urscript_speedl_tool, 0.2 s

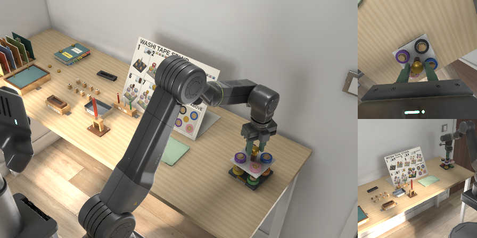R 277 1000 983, 0 100 0, 93 0 37, 39. Base. Camera 1126, 1 66 75, 100 -1 0

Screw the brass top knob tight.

speedl(in_tool([-0.001, -0.002, 0.001, 0.00, 0.00, -2.12]), a=5)
rq_move(165)
set_base([0.000, 0.000, 0.00])
